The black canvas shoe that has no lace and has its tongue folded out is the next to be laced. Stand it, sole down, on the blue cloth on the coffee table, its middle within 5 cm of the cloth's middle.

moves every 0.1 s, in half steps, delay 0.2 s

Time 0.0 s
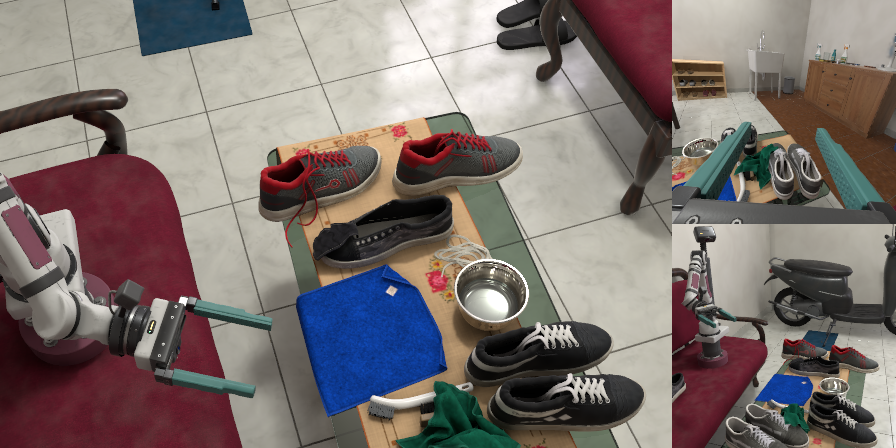C555 R472722359597513481480500402080

hold
R506506510499498502500
R512514526499496504500
R521526551500494506500
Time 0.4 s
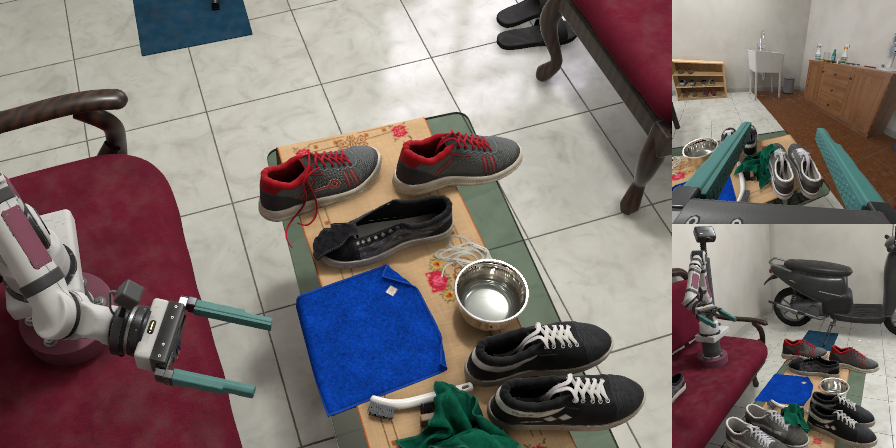C555 R473723360597514481481500402080

R530536572501490511500
R537544587501486513500
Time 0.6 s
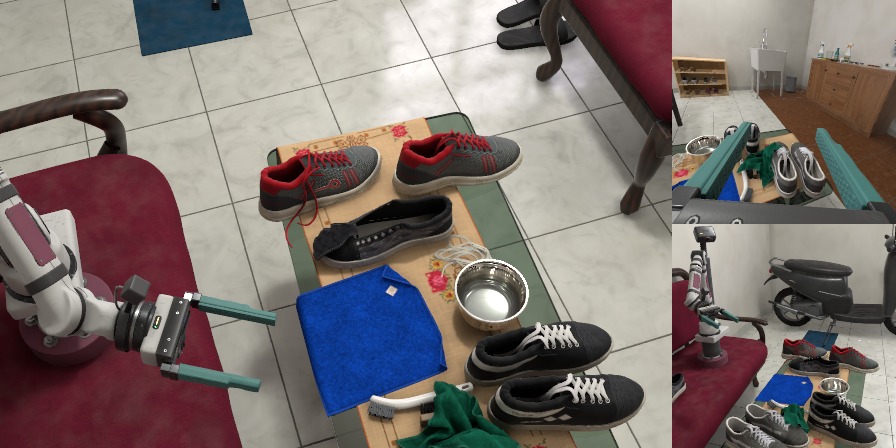C555 R474725364597516483483499402080

R540550596498486514500
R541554600498486514500
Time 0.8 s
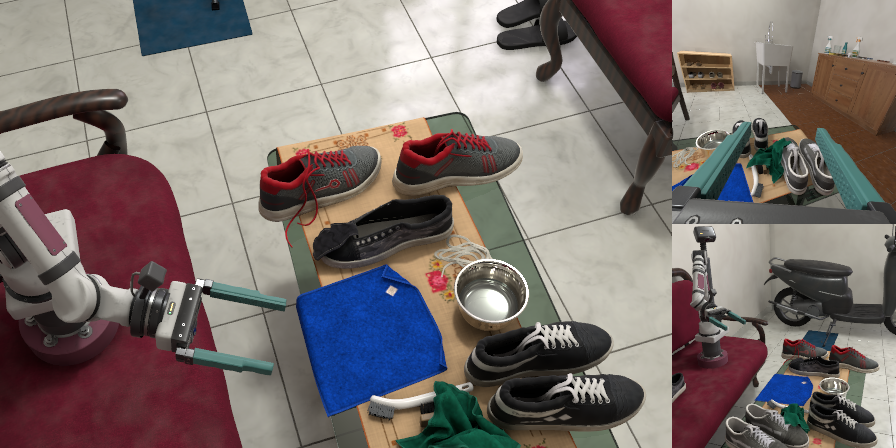C555 R478729373597520487487499401080

R541554600500484515500
R542554598500484515500
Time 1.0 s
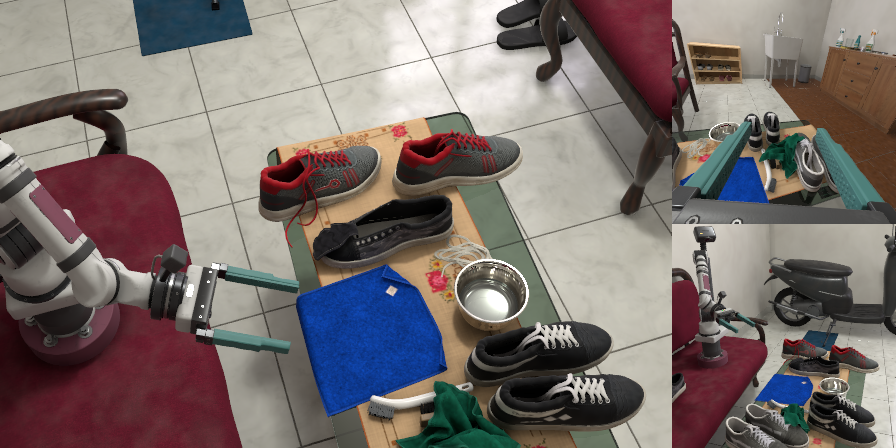C555 R483734383596525491491497400080

R542552598500484515500
R539554600500484515500
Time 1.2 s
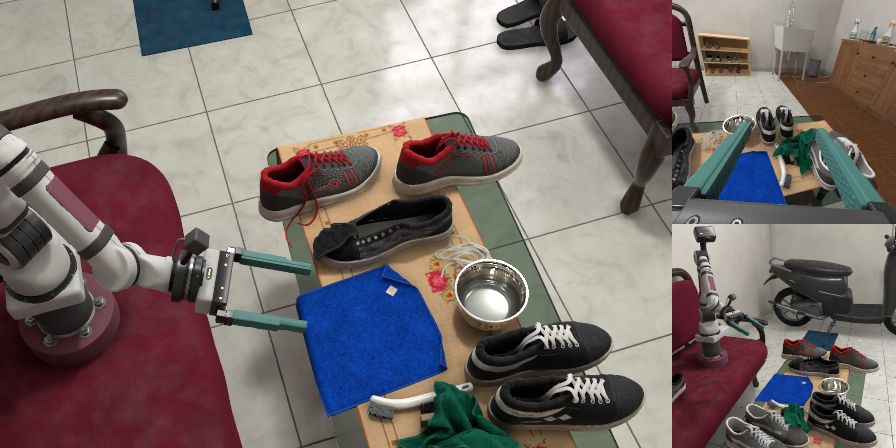C555 R487740393595530496497497400080

R539554600500484515500
R540556598500486515500
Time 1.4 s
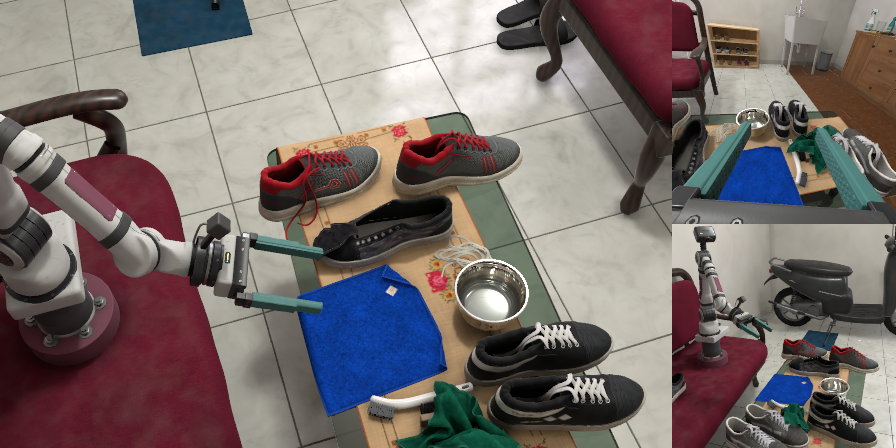C555 R492747406593536502503497400080

R540556598500486515500
R540556598498486514500
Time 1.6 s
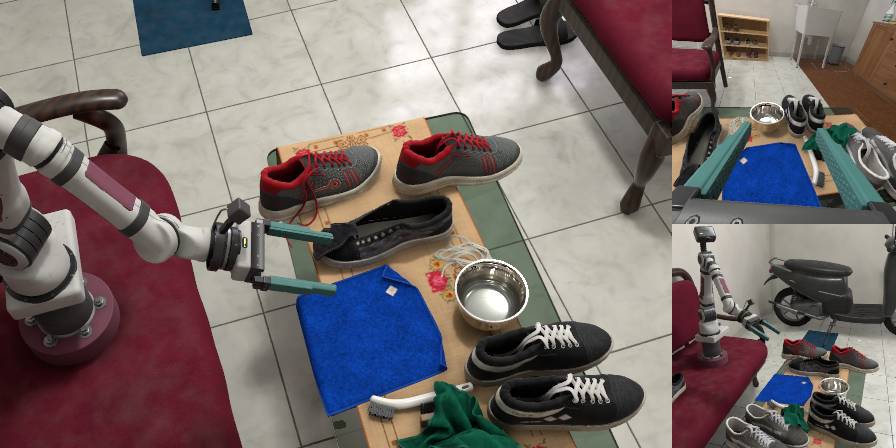C555 R495751413592539505506497400080

R540556598499484512500
R540558596501484513500
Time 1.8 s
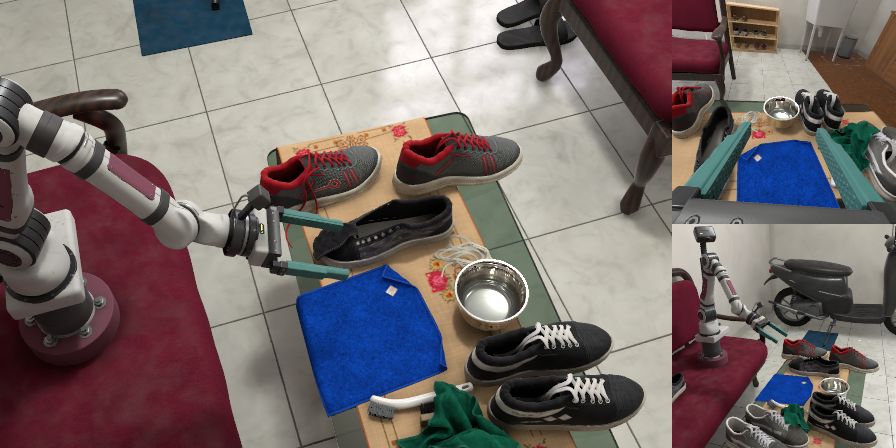C555 R499757423589544508511497401080

R538560595501486513500
R539560593501488513500
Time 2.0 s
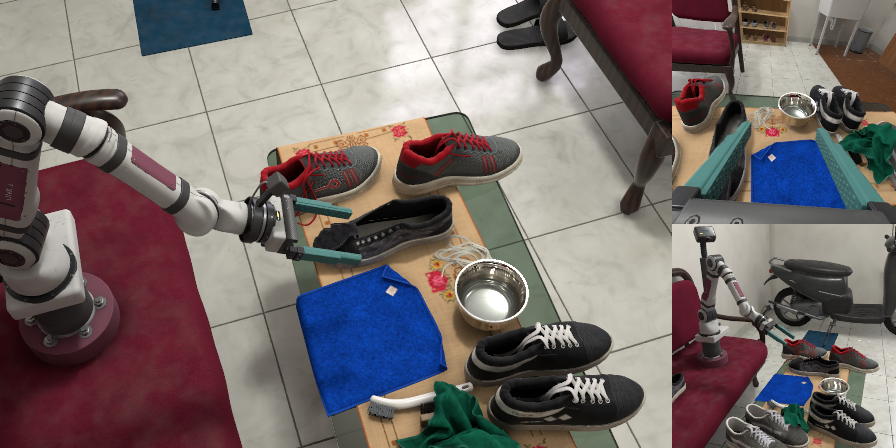C555 R504763433587548513516497401080

R537562593501488513500
R536564589501488511500
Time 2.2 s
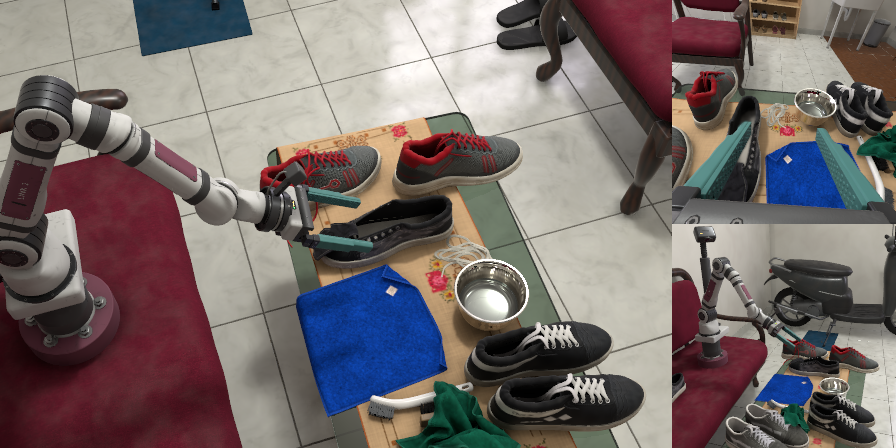C555 R509771445583553517521498402080

R532564581500488508500
R526554565500490506500
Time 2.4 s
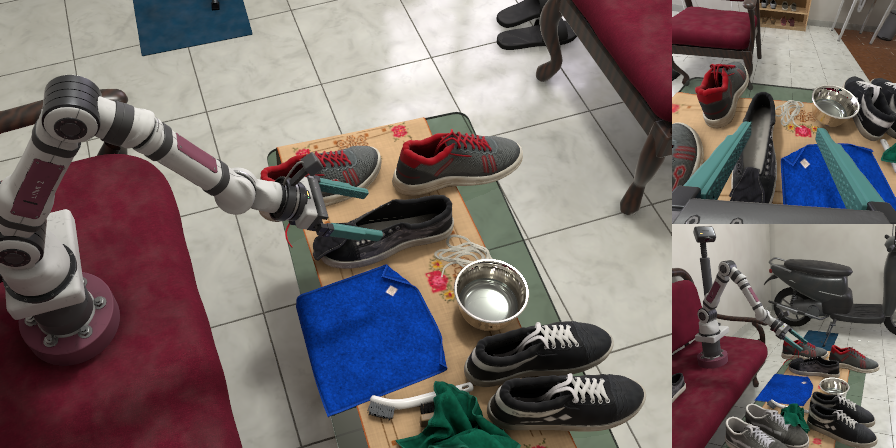C555 R511776452581556520524499403080

R519540546501494504500
R512524526
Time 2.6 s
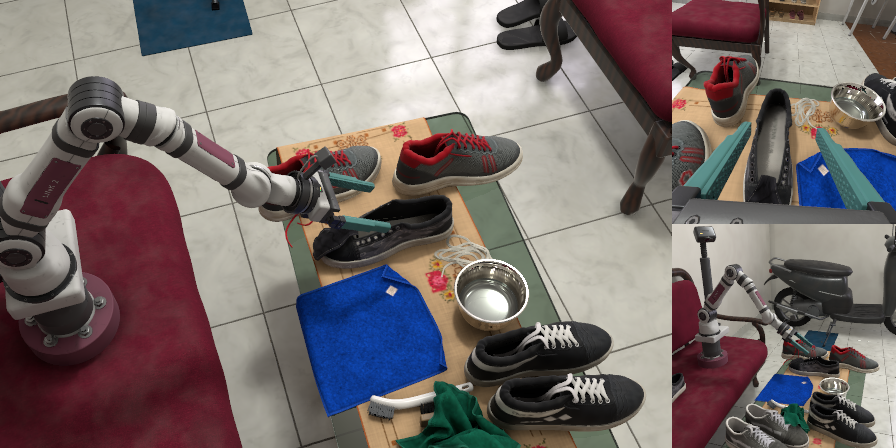C555 R514782459579558522528499404080

R505510512
hold
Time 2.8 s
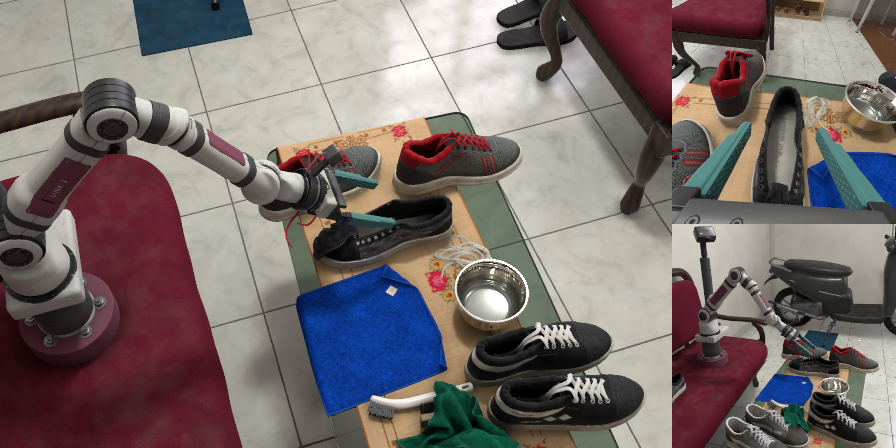C555 R515785462578558523529500404080

hold
hold
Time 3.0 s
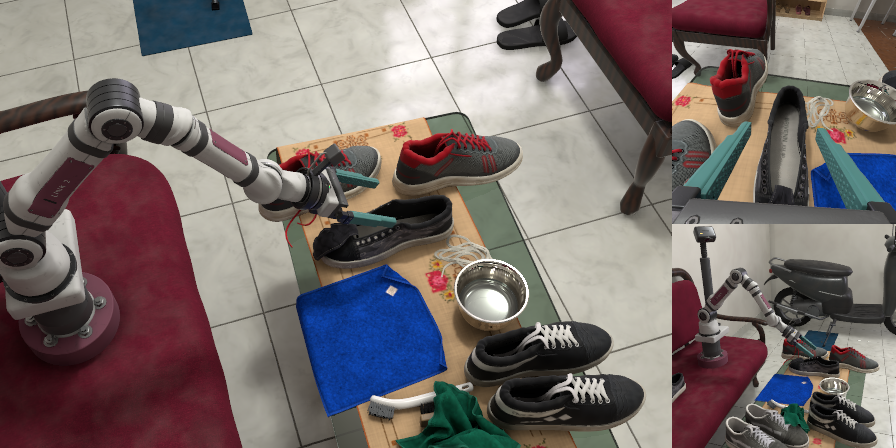C555 R515785463578558523529500404080

R500500500499500502500
R501504498
R501514496
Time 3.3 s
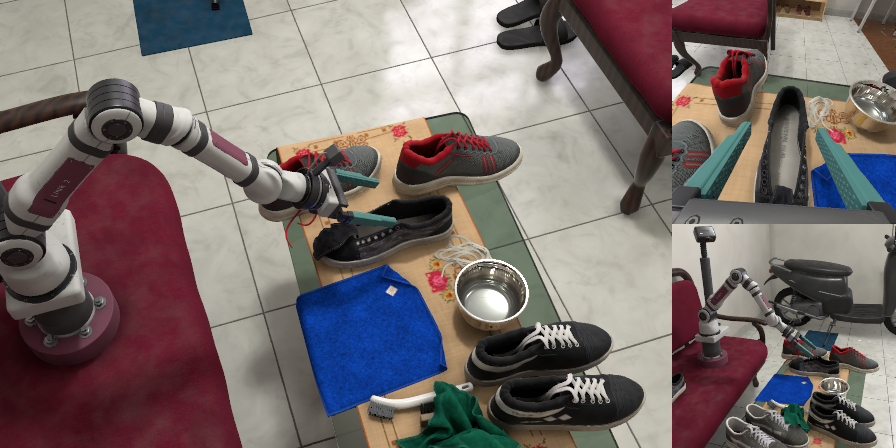C555 R515785463578559523529500404080

R502526492500502500500
R506538493
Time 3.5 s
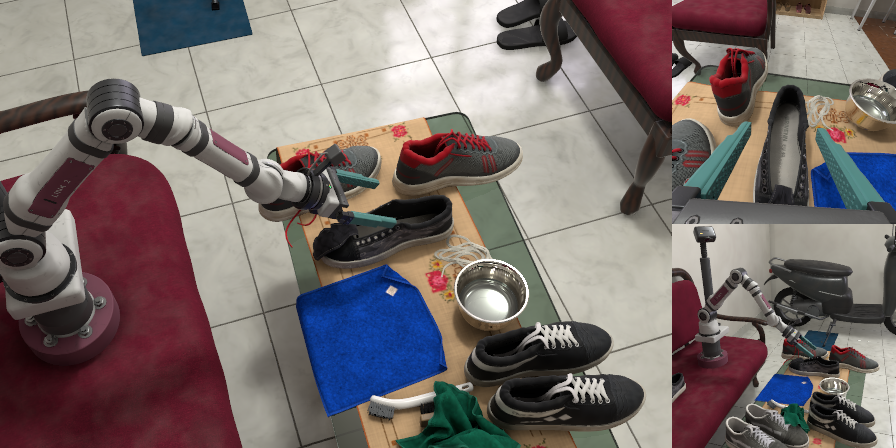C555 R516786463577559523529500404080

R511546497
R514550502500502500500
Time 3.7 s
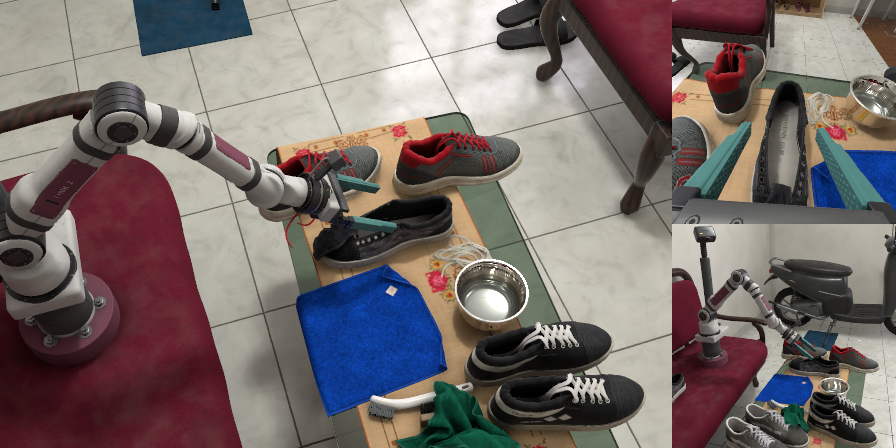C555 R516790462578559522528500404080

R514548504
R512538503
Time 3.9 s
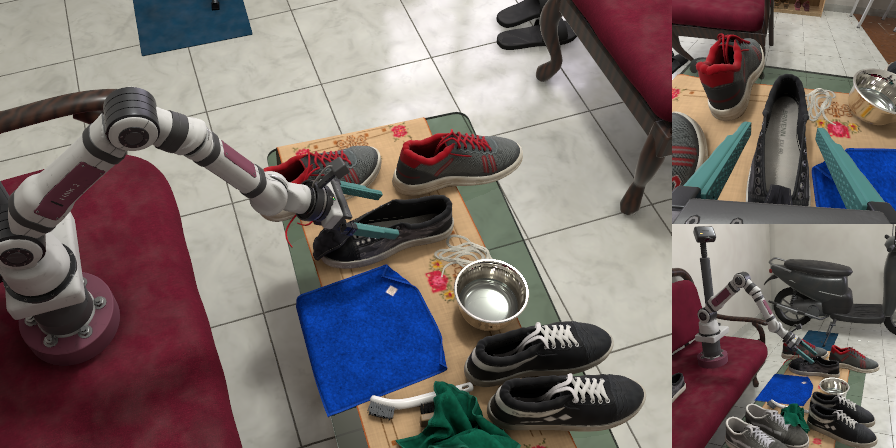C555 R518795462578559522527500404080

R508528502
R506514502
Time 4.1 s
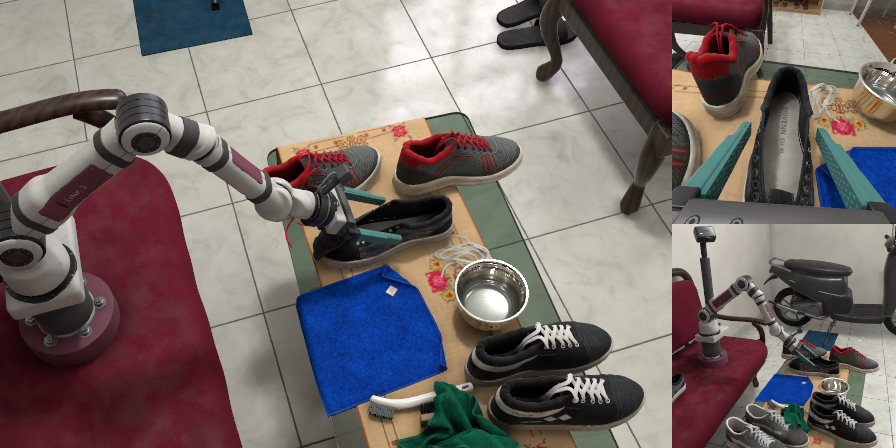C555 R519799462578559522527500404080

R502504501
hold
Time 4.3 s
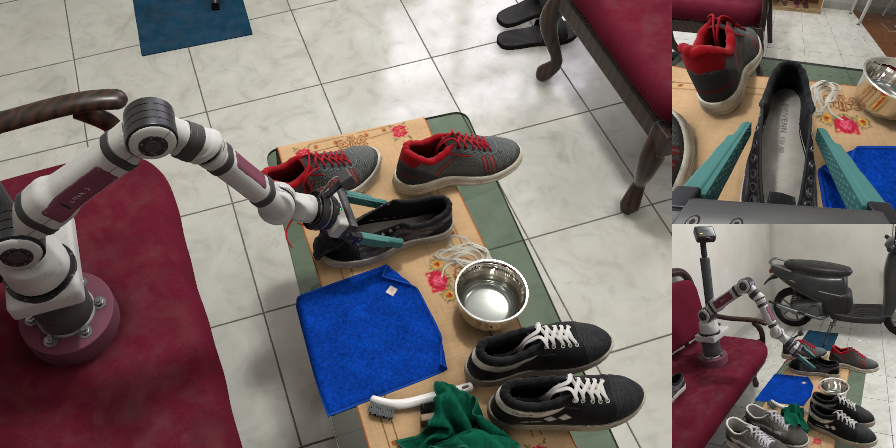C555 R520801462578559522527500404080

R500500500500500500460
R500500500500500500460
R500500500500500500460
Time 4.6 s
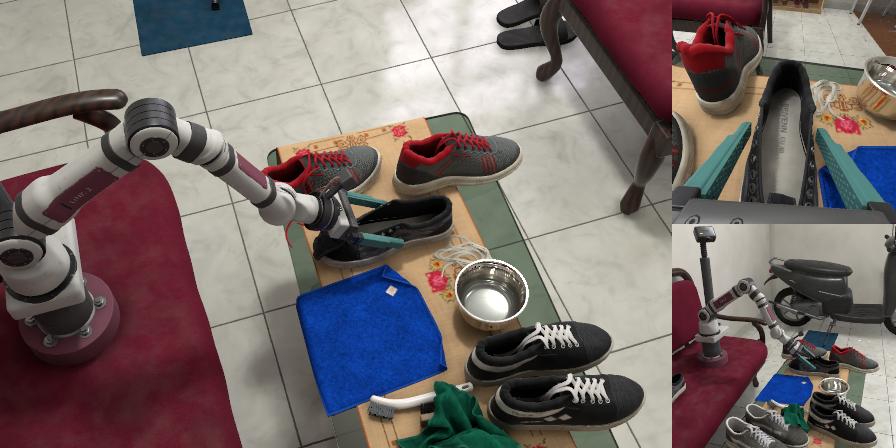C555 R520801462578559522527500404080

R500500500500500500460
R500500500500500500490
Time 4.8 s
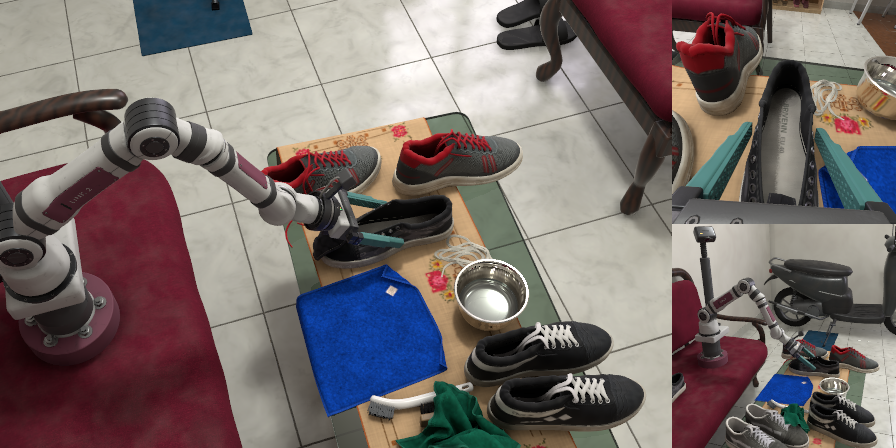C555 R520801462578559522527500404069

R501502498500500500490
R499502498500500500490
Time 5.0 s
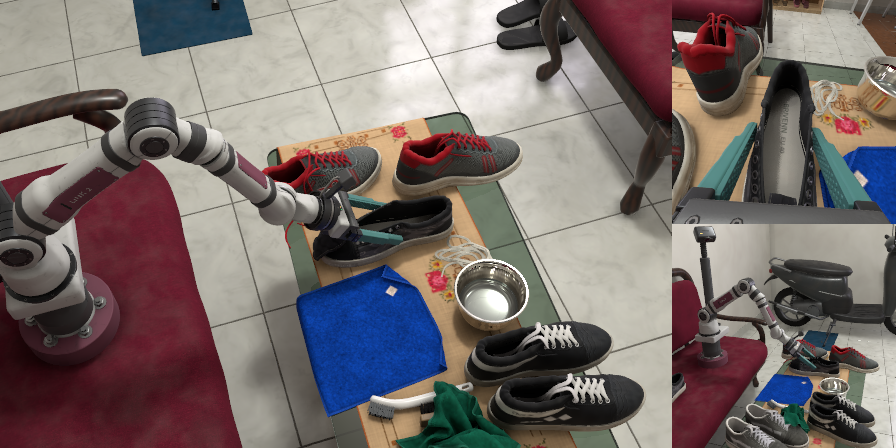C555 R520801463578559522527500404063

R499502498500500500490
R501502498500500500490
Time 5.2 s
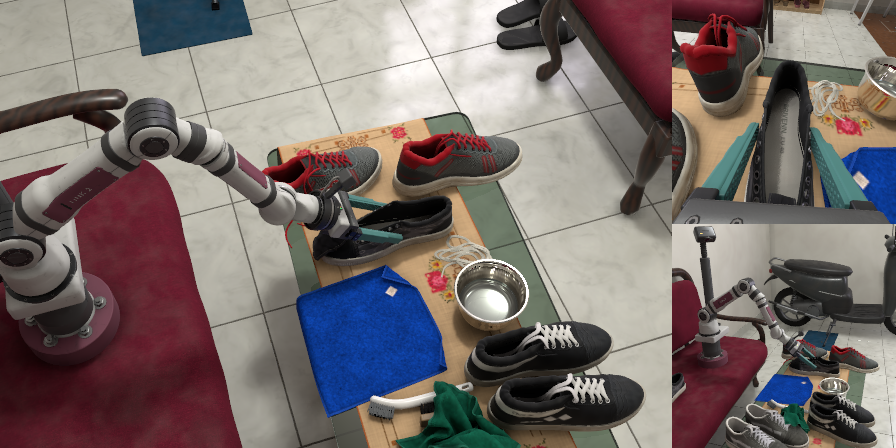C555 R520801463578559523528500404061

hold
hold
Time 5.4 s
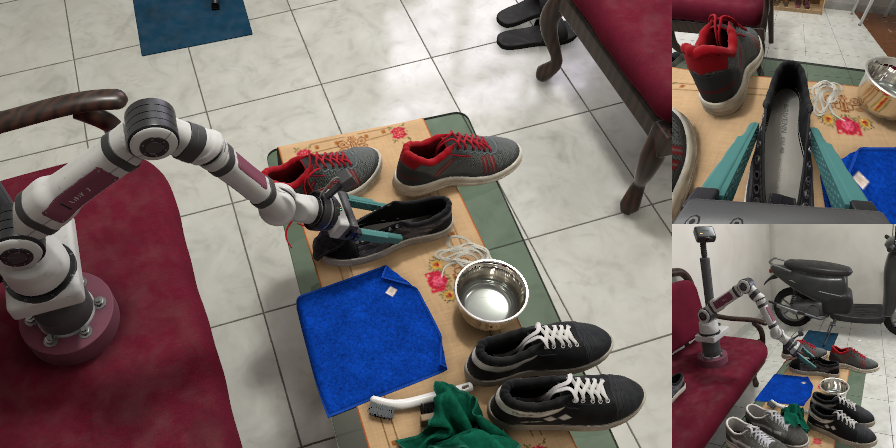C555 R520801463578559523528500404061

hold
R501488498
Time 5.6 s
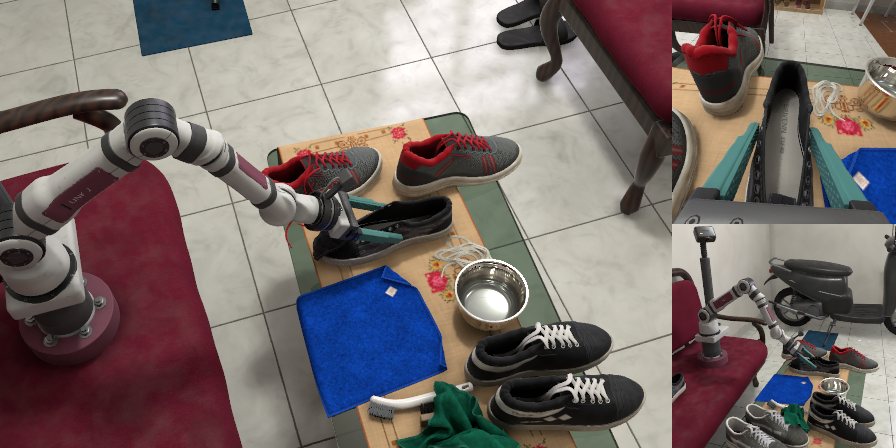C555 R520801463578559523528500404060

R499470498
R495448495
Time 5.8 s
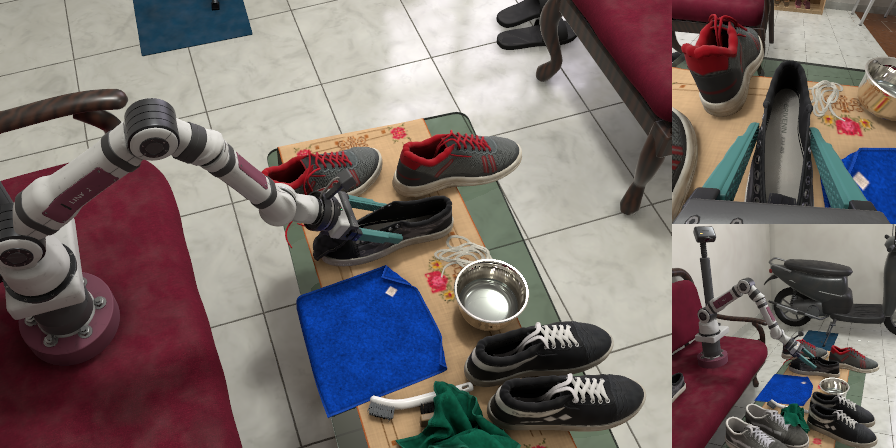C555 R520801463577559523528501404060

R491438489
R487444486
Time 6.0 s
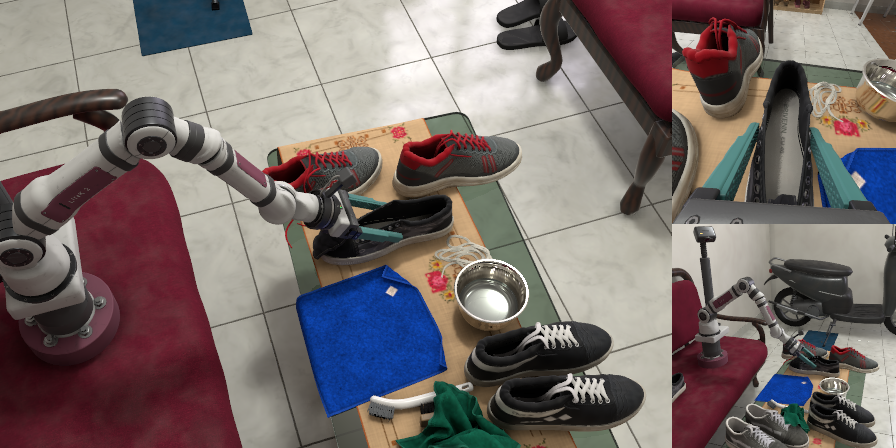C555 R519797462577559522528500404060

R487460488
R494478492
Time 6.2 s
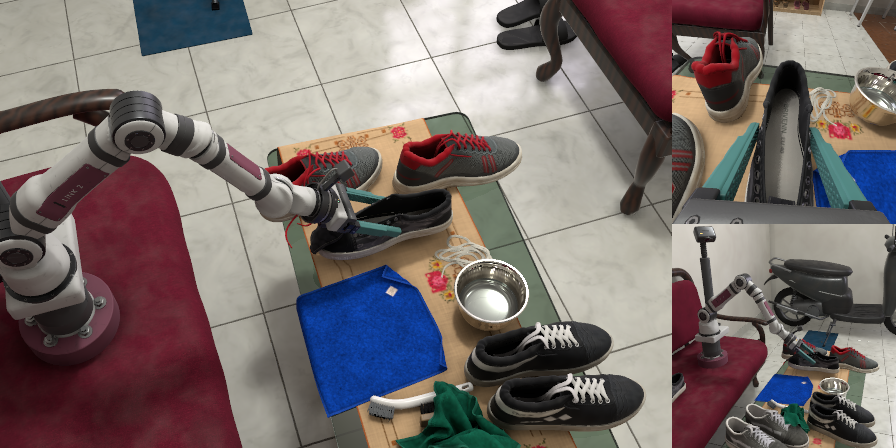C555 R518790460577559523528500404060

hold
hold
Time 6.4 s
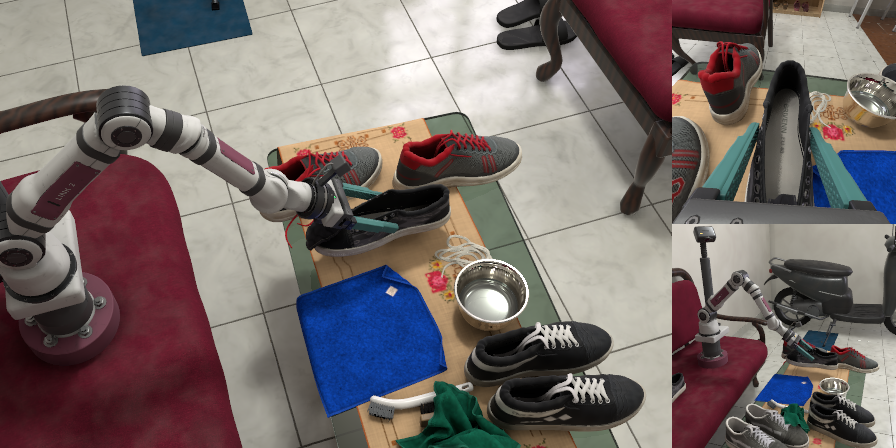C555 R517787460577559523528500404060

R500498500
hold
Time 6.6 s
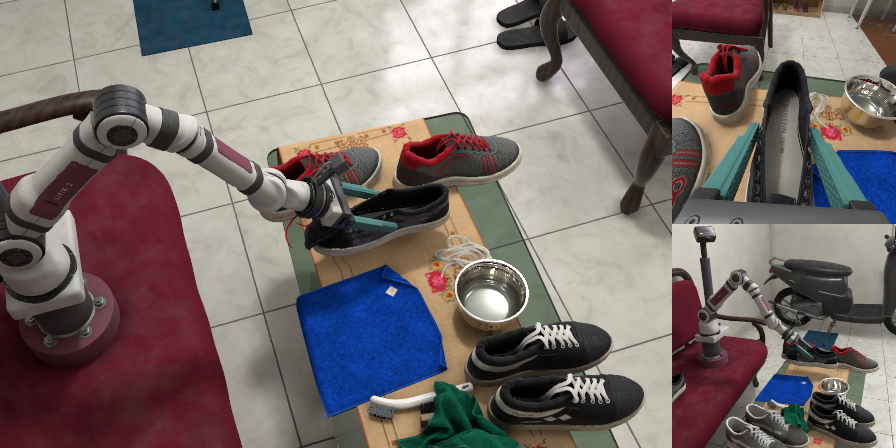C555 R517787459577559523528500404060

hold
hold
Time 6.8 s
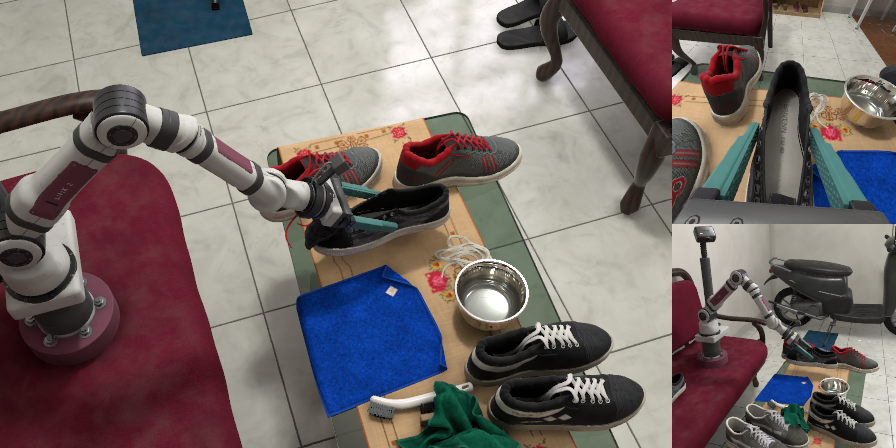C555 R517787459578559523528500404060

hold
R493498481
R486496461
R478496434
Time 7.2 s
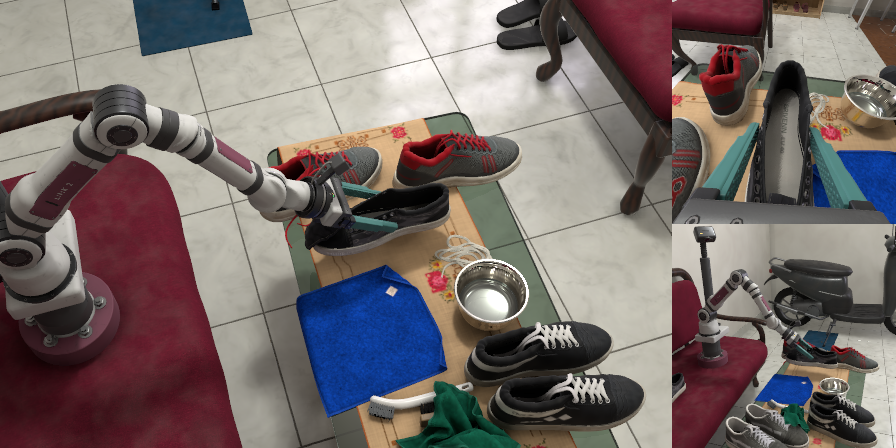C555 R517787459578559523528500404060

R475496415
R473496400
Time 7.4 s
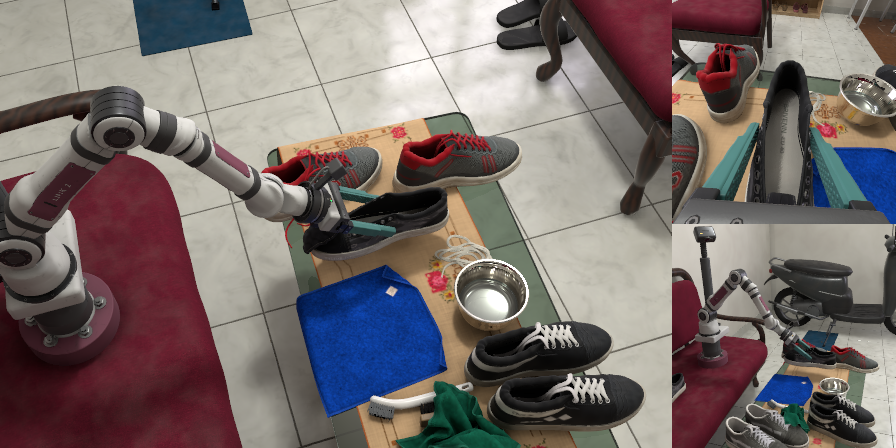C555 R515787454578559523528501404060

R473498391498502499500
R480502389
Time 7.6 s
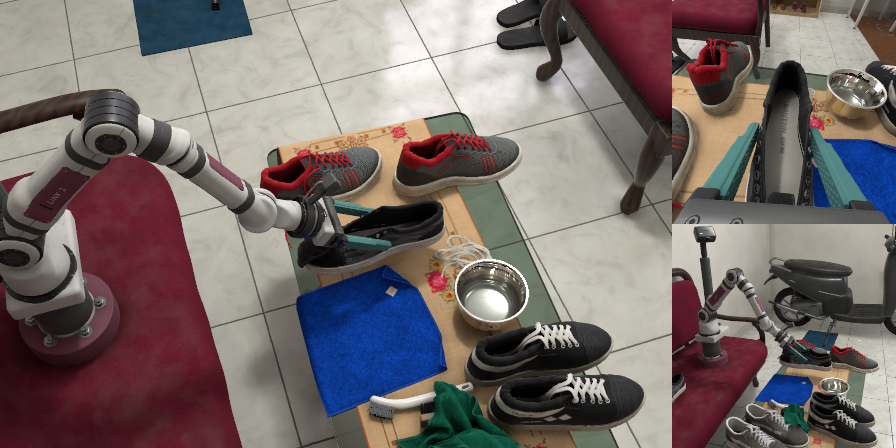C555 R512786445578559523528501404060

R489508389
R494524401
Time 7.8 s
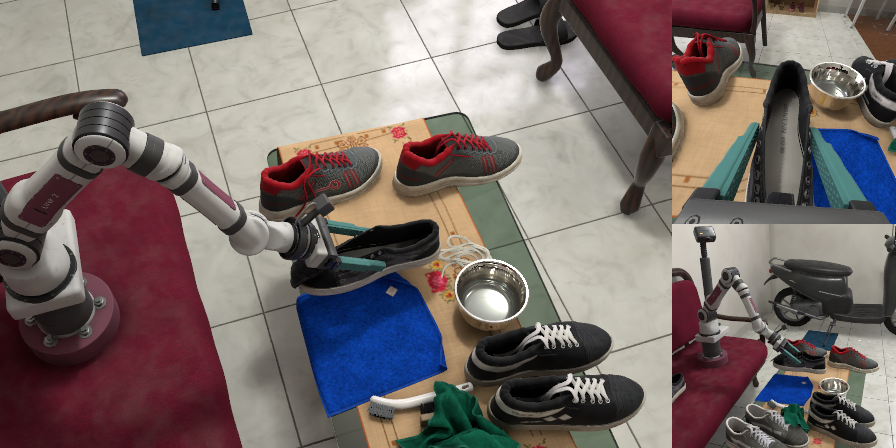C555 R509786433578559523528500404060

R497540418
R498550452
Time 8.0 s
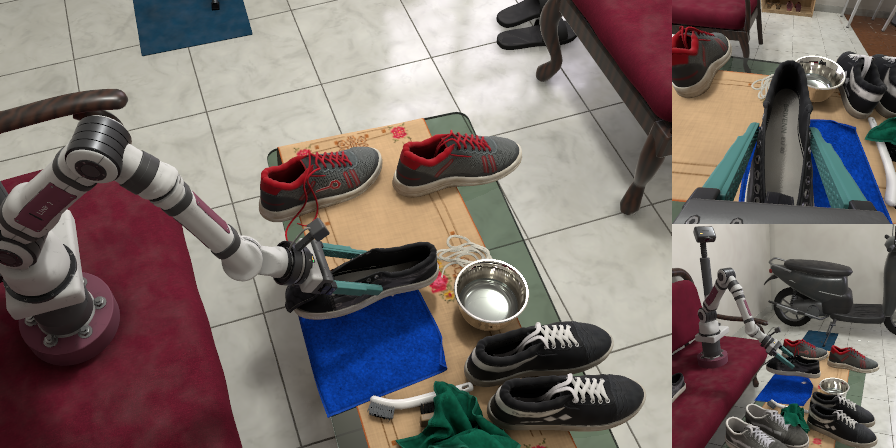C555 R508788422578559523528500404060

R501548482
R501540498
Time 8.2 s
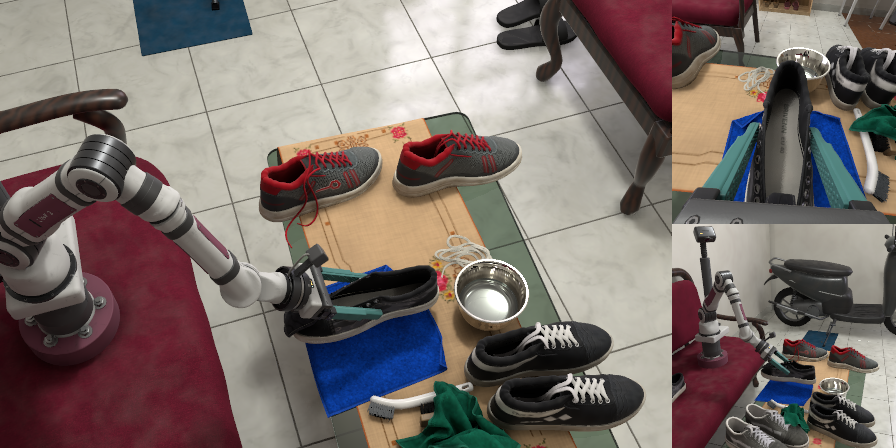C555 R508793415578559523528500404060

R500530500
R498516499
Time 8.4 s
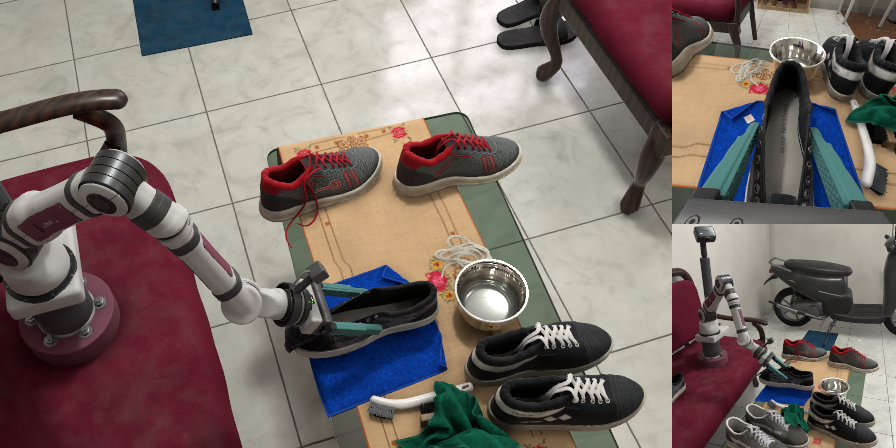C555 R508798414578559522527500404060

hold
hold
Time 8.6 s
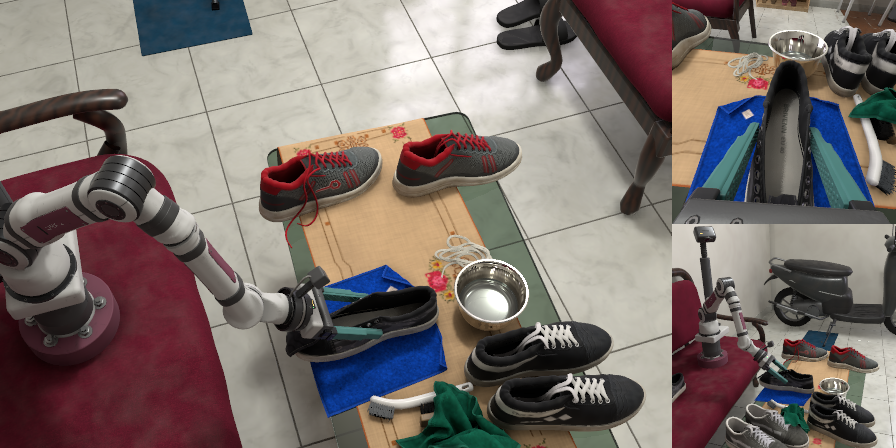C555 R508800414578559522527500404060

hold
hold
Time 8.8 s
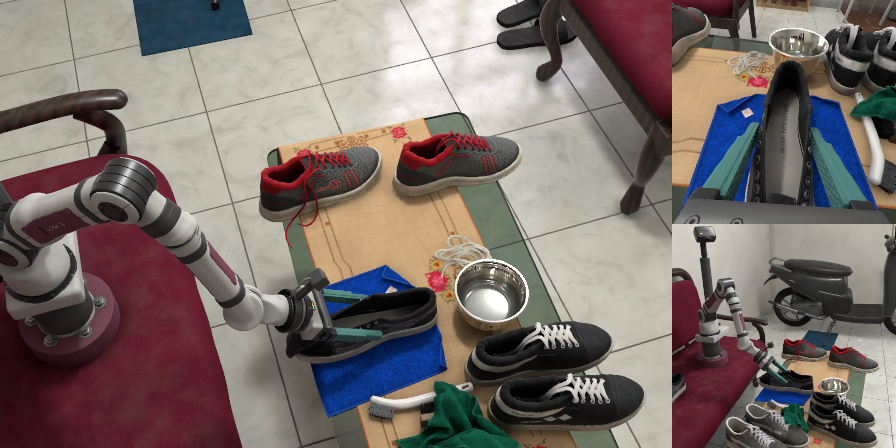C555 R508800414578559522527500404060

R500502500500500500520
hold
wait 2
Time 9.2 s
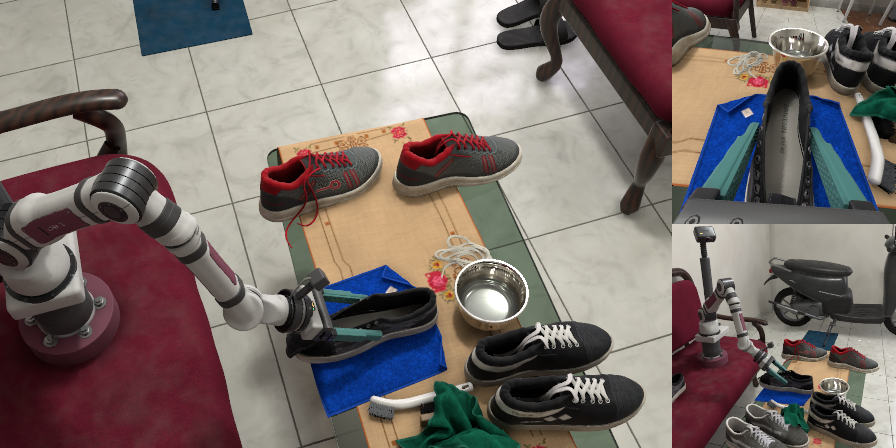C555 R508801414578559522527500404074

hold
hold
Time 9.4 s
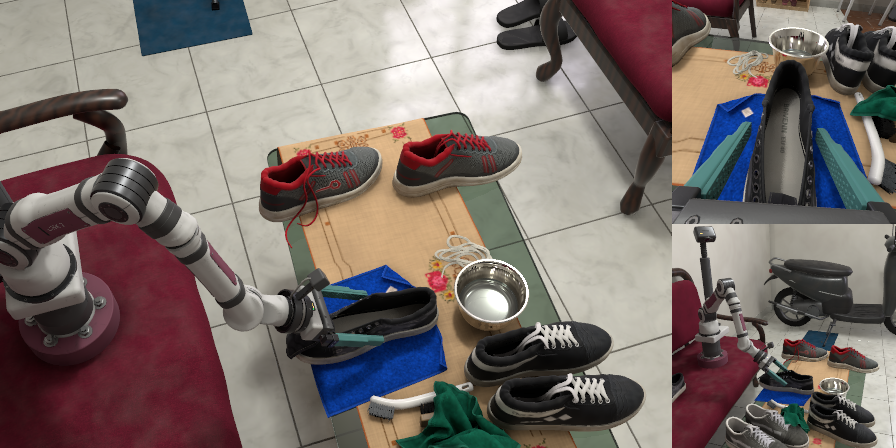C555 R508801414578559522527500404080

R498492499
R492476498
R483452495
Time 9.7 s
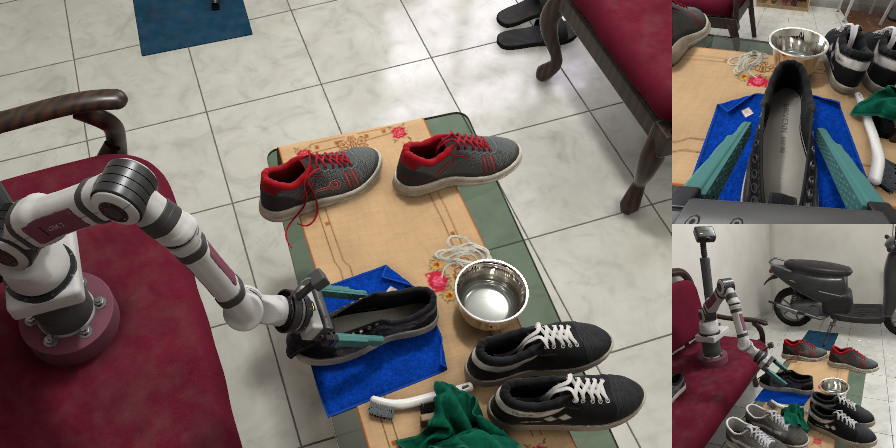C555 R508800414578559522527500404080

R473430493
R467416491
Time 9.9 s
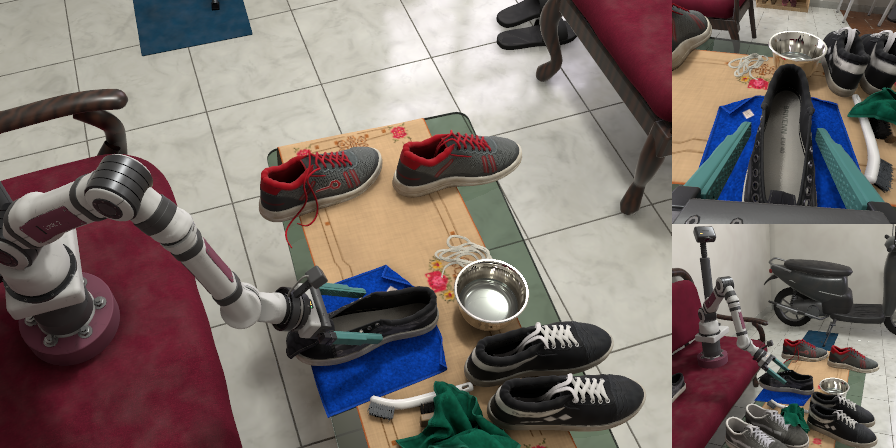C555 R506796413578559522527500404080

R467414491
R471424492
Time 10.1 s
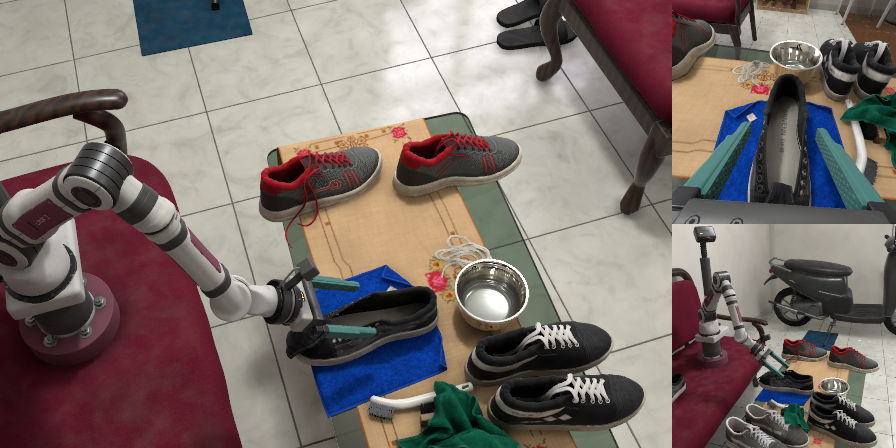C555 R503787412578559522527500404080

R479444494
R486466496
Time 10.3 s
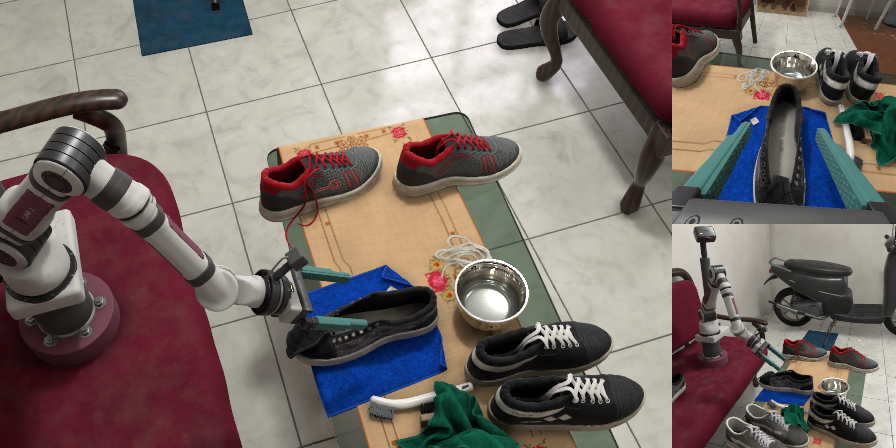C555 R500779412578559522527500404080

hold
hold
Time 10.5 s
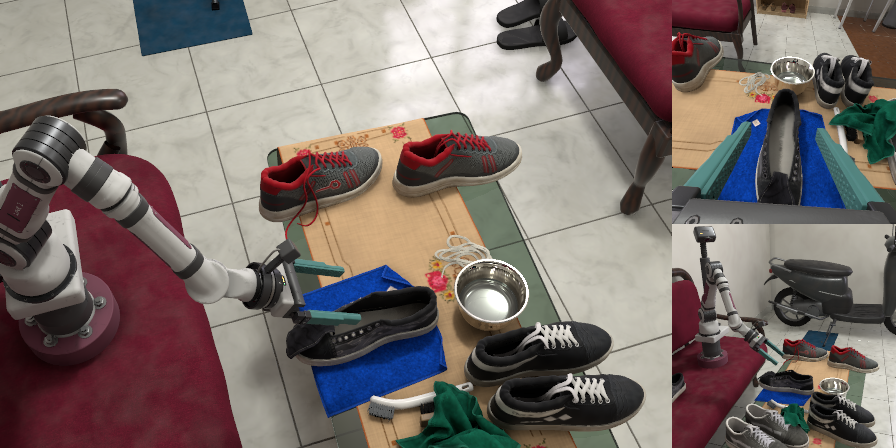C555 R498775411578559522527500404080

hold
hold
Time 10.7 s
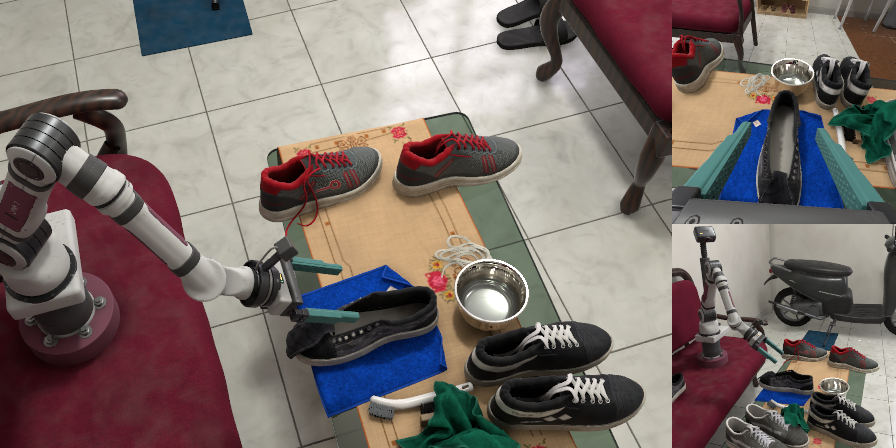C555 R498775411578559522527500404080

hold
hold
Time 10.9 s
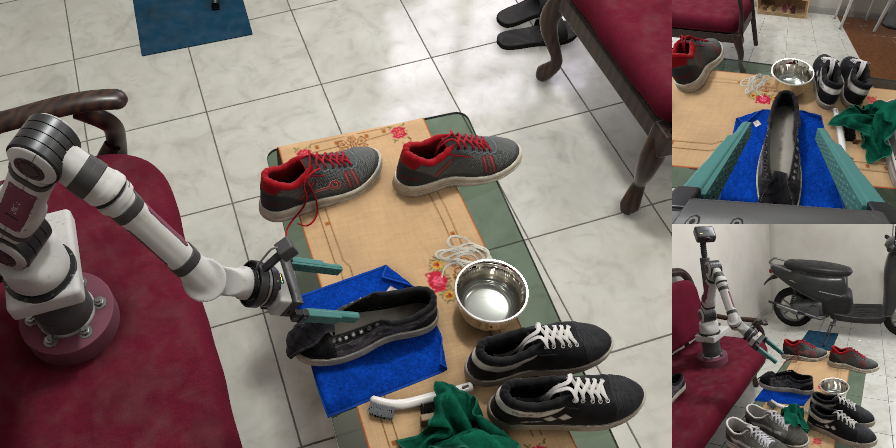C555 R498775411578559522527500404080

hold
hold
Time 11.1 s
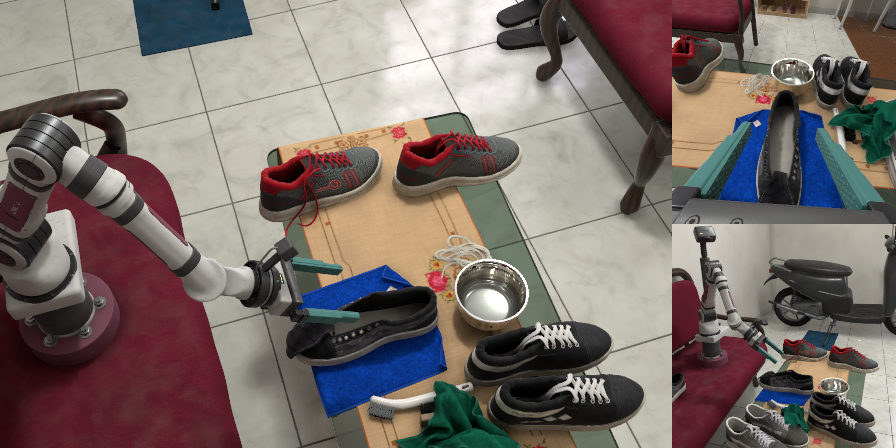C555 R498775411578559522527500404080

hold
hold
